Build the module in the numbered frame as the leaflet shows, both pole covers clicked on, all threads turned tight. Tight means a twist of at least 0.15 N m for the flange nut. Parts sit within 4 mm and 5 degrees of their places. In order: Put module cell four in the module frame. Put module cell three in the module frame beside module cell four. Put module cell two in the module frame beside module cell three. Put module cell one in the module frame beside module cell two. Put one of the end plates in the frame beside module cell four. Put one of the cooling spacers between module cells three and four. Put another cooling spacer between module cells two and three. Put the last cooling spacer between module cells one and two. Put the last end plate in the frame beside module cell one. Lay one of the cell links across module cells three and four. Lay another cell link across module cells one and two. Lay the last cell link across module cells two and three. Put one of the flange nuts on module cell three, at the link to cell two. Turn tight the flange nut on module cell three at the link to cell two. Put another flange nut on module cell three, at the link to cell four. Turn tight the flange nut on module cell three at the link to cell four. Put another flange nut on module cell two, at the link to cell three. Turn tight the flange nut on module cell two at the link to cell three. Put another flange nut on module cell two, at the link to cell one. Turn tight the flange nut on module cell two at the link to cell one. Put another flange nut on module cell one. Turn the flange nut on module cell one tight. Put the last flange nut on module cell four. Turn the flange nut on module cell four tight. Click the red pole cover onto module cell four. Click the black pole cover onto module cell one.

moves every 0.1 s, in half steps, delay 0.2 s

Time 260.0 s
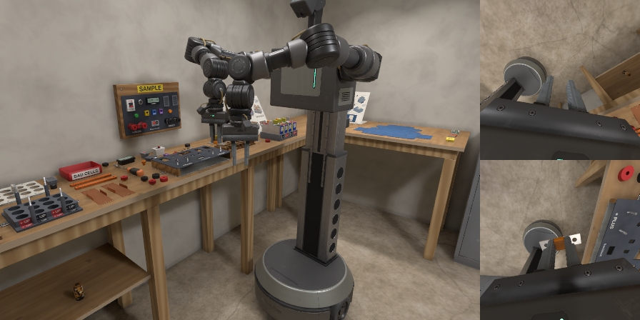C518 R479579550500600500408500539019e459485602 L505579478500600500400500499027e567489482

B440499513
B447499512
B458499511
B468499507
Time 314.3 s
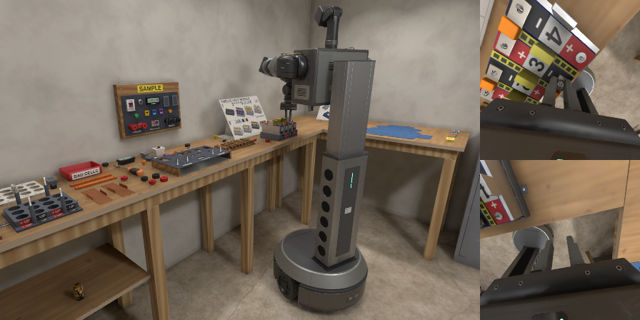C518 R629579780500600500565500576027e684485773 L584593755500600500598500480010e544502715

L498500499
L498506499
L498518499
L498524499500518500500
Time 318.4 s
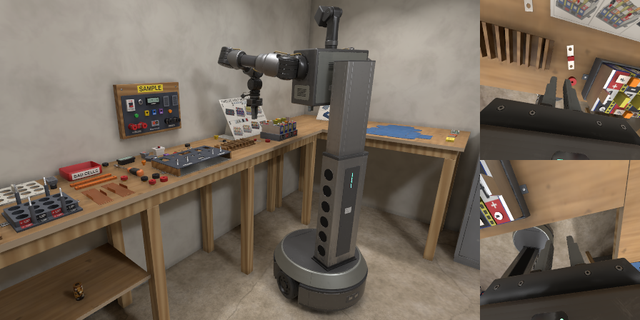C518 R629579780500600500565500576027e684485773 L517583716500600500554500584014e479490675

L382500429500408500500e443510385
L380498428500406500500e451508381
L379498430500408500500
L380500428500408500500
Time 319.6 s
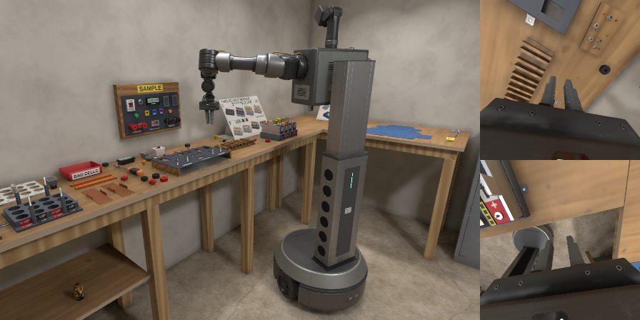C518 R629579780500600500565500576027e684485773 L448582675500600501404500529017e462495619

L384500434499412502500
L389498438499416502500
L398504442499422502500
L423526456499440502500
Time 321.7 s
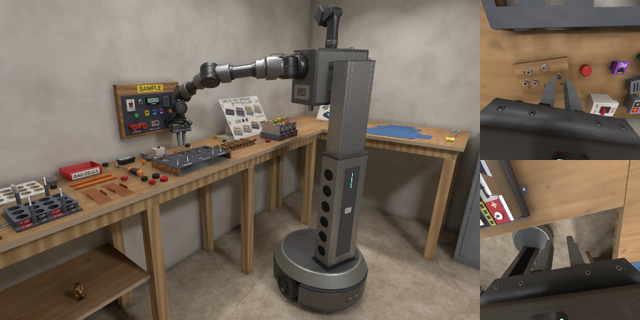C518 R629579780500600500565500576027e684484773 L414610655500600500418500442017e462512627

L499532502
L500518500
hold
L500500500
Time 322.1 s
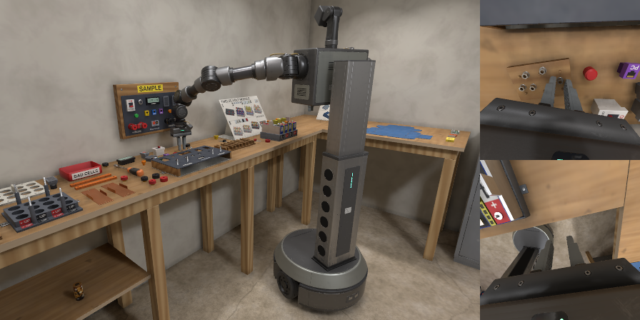C518 R629579780500600500565500576027e684484773 L414617655500600500418500443017e463517630

hold
L500500500500500500483
hold
hold
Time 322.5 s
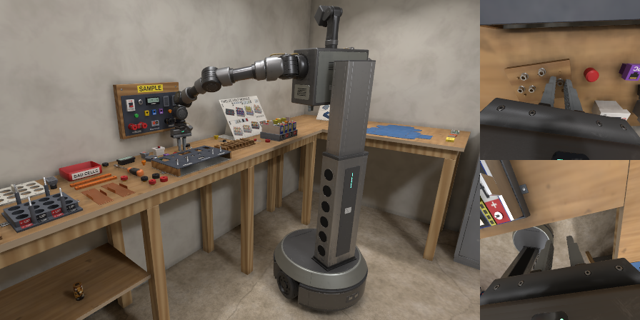C518 R629579780500600500565500576027e684484773 L414617656500600500418500443017e463517630

hold
hold
hold
L500474500
L502446501
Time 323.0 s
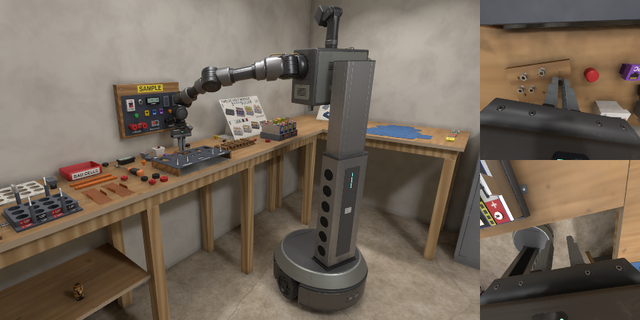C518 R629579780500600500565500576027e684485773 L415617655500600500418500443009e463517630

L507414505
L520402514500502500500
L548406536501508498500
L578424559501512498500
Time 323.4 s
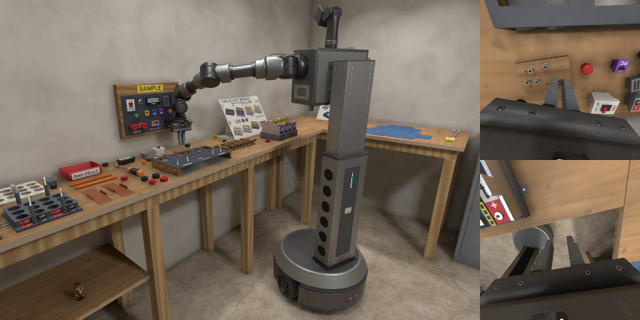C518 R629579780500600500565500576027e684484773 L417602657499600500417500444009e461508624

L599452576498514499500e501468492
L610474587498514499500e499482514
L614488591498516499500e497488533
L614490591501516498500e502492544
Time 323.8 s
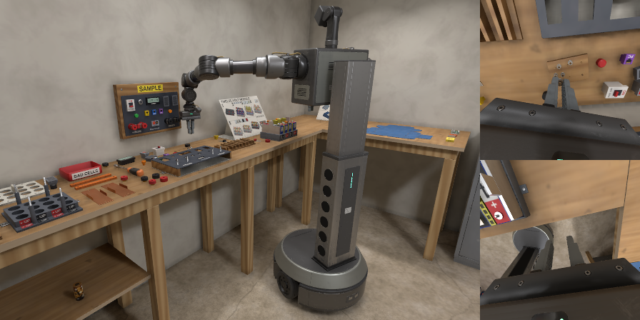C518 R629579780500600500565500576027e684485773 L432593669499600500413499450009e461502621

L615490589501516498500
L616490587501516498500
L615490589501516498500e508482577
L615490589501516498500e516478590
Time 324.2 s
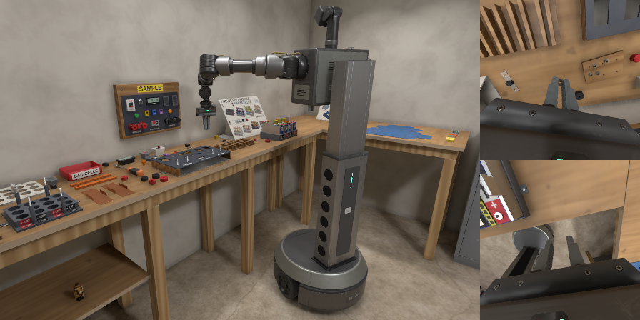C518 R629579780500600500565500576027e684485773 L454591686499600500408499460009e462501631

L613488588500516500500e519480594
L615490589500516500500e525490598
L611490588500516500500e534480604
L613490588501516498500e547476614
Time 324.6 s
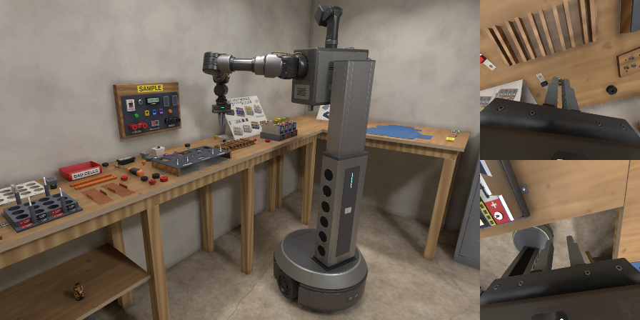C518 R629579780500600500565500576027e684484773 L479589706499600500404499471009e465497648

L611488588501516498500e554478612
L613488588500516500500
L613488588500516500500
L613490588500516500500
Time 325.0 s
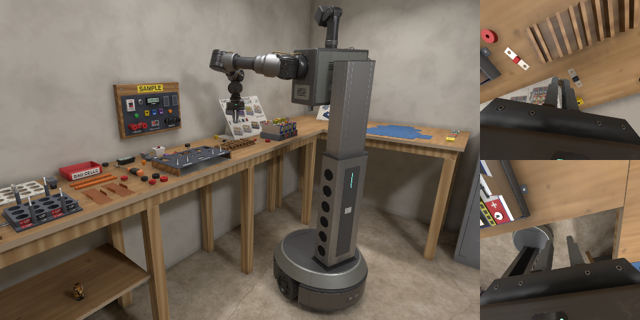C518 R629579780500600500565500576027e684484773 L500587723500600500402500482009e475493670

L611490588501516498500
L613488588501516498500e588494593
L614488586500516500500e599492591
L613488588502516501500e608490586
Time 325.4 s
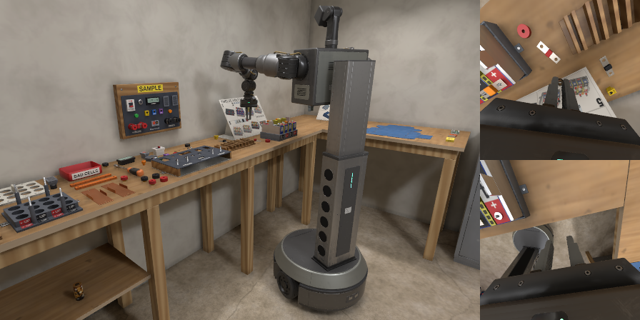C518 R629579780500600500565500576027e684484773 L519585737500600500400500491009e490494689

L613490588502516501500e619482580
L611490588500516500500e628484573
L610488587500516500500e634490564
L607490584502514501500
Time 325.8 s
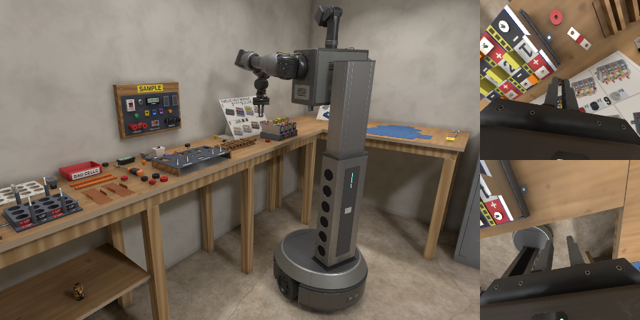C518 R629579780500600500565500576027e684485773 L541583754500600500400500502009e513491705

L600496579502514501500
L589508568502512501500
L558528545
L526542521
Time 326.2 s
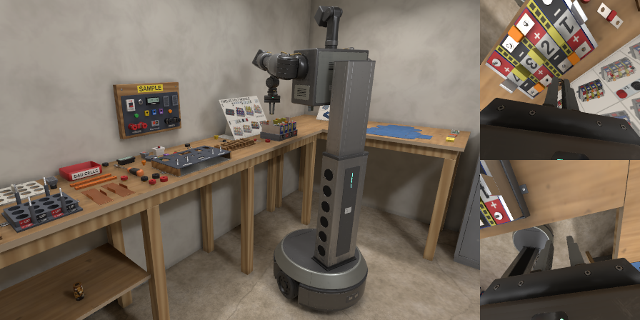C518 R629579780500600500565500576027e684485773 L562583771500600500401500512009e540494714

L500536504501500498500
hold
hold
hold
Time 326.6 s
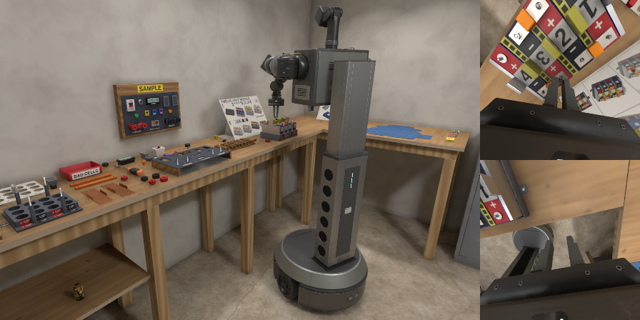C518 R629579780500600500565500576027e684485773 L563589772500600500401500512009e546499716

hold
hold
hold
hold
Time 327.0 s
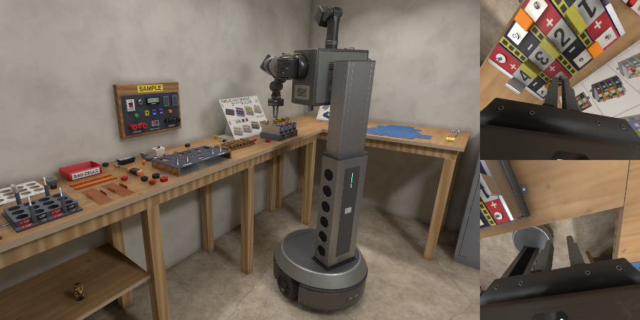C518 R629579780500600500565500576027e684485773 L564589772500600500401500512009e546499716

hold
hold
L500508500
L500514500
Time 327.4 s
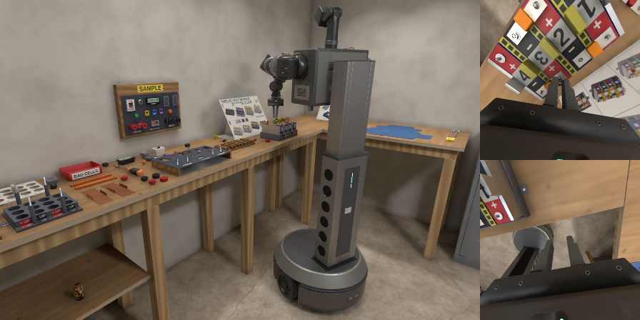C518 R629579780500600500565500576027e684485773 L564589772500600500401500512009e546499716

L498520499
L500520500
L500514500
hold
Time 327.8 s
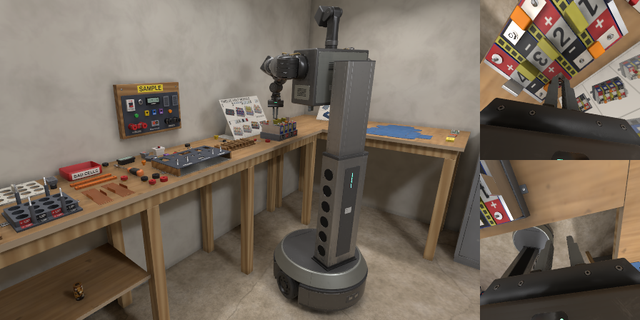C518 R629579780500600500565500576027e684485773 L563591772500600500401500512009e546501716

hold
hold
L500500500
L500492500
L500484500
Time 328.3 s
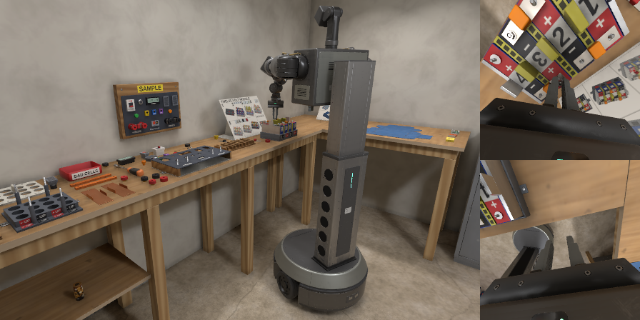C518 R629579780500600500565500576027e684485773 L563591772500600500401500512009e547502716

L501480498499500502500
L501486498
hold
hold
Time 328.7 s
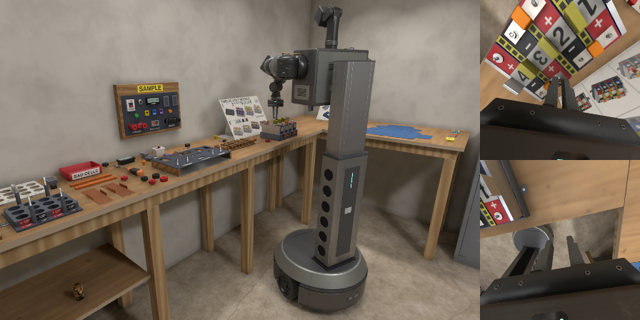C518 R629579780500600500565500576027e684485773 L563589772500600500401500512009e547500716

hold
hold
hold
hold
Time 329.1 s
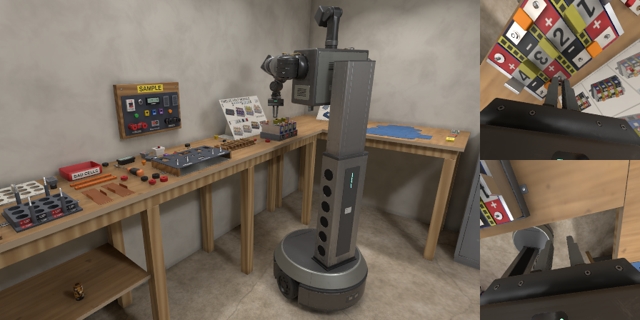C518 R629579780500600500565500576027e684485773 L563589772499600500401499512009e547500716

hold
L503506499
L503514499501500498500
L503520499
L500520500
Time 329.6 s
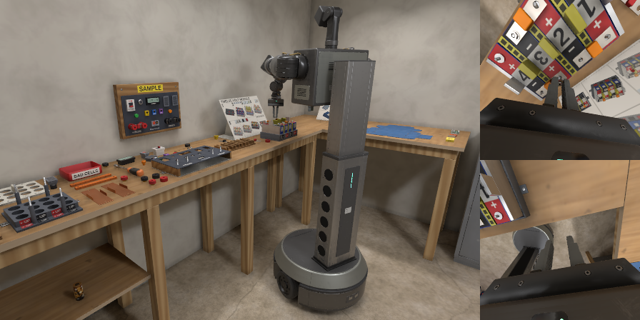C518 R629579780500600500565500576027e684485773 L564590772500600500401500512009e547500716

L500514500
hold
hold
L501500498500548500500
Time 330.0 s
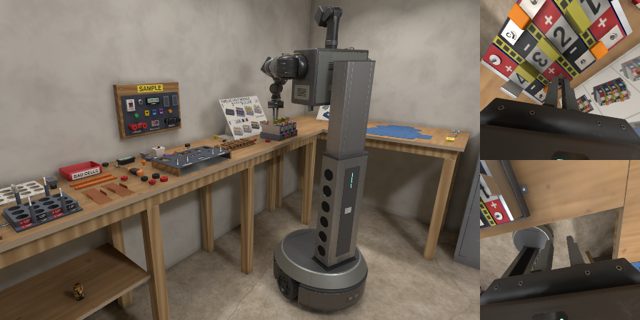C518 R629579780500600500565500576027e684485773 L564592772500600500401500512009e547502716

L501500498500594500500
L501500498500626500500e500486500
L501500498500628500500e499496502
L501500498500628500500e500500500
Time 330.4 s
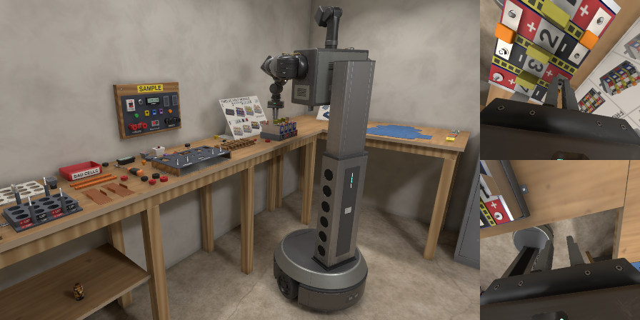C518 R629579780500600500565500576027e684485773 L564592772500600500418500557009e547500716

L501500498500628500500e500498500
L501500498500628500500e499500502
L501500498500630500500e500498500
L501500498500630500500e498502499
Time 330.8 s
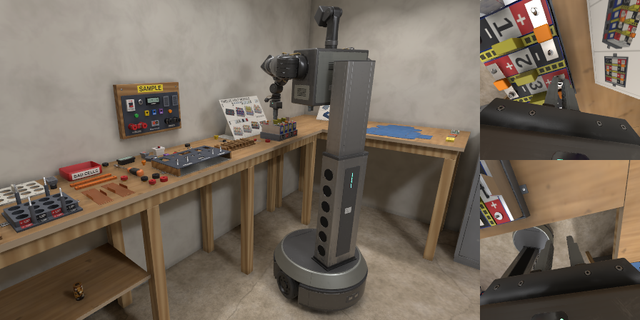C518 R629579780500600500565500576027e684485773 L564592772500600500489500599009e547500716

L501500498500628500500e497502501
L501500498501628498500e496504500
L501500498498628499500e500500500
L501500498498628499500e501498503
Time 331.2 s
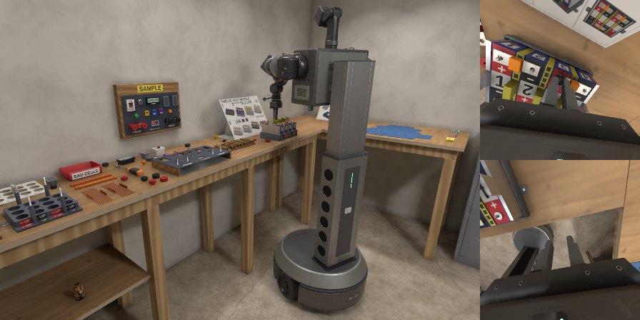C518 R629579780500600500565500576027e684484773 L564592772500600501567500574009e547500716

L501500498500628500500e500500500
L501500498500628500500e497498501
L501500498500628500500e501500498
L501500498500630500500e499498502
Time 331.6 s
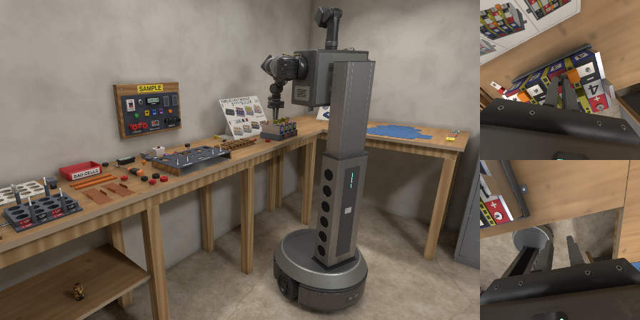C518 R629579780500600500565500576027e684484773 L564592772500600500599500488009e547500716

L501500498498628499500e501502503
L501500498498630499500e501502503
L501500498500620500500e498504499
L501500498501582498500
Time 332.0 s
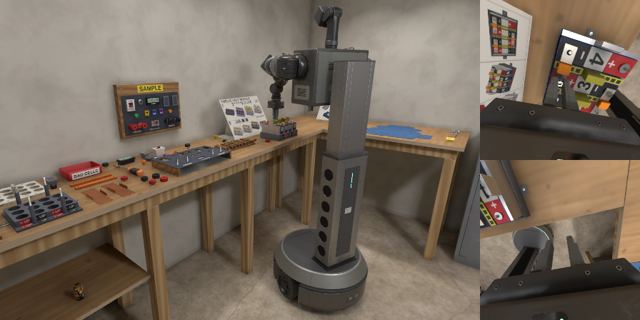C518 R629579780500600500565500576027e684485773 L564593772500600500565500424009e547500716

hold
L500500500498508499500
hold
hold
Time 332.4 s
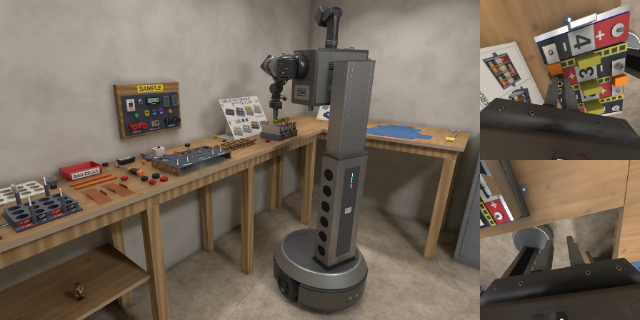C518 R629579780500600500565500576027e684485773 L564593772500600500534500406009e547500716

hold
L501500498500500500510
L501500498500500500505
hold
hold
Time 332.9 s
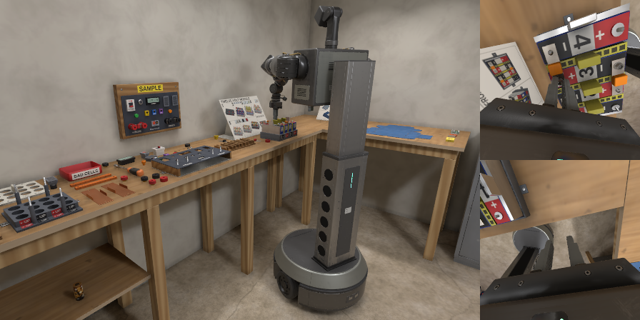C518 R629579780500600500565500576027e684485773 L564593772500600500533500406010e547500716

L498496499500472500500
L498494499500426500500
L497492501500386500500
L500492500500368500500
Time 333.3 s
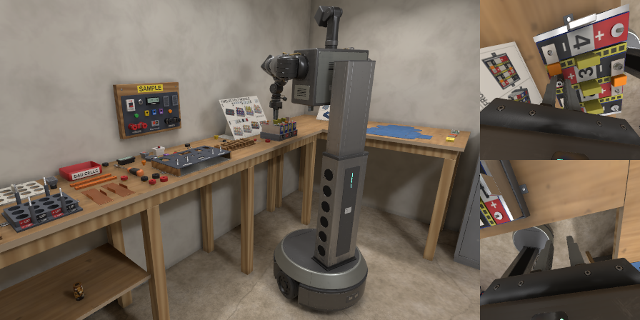C518 R629579780500600500565500576027e684485773 L564592772500600500551500414014e547501716

L500494500500364500500
L501496498500366500500e497508501
L501500498500366500500e498504499
L500500500500364500500e499496502
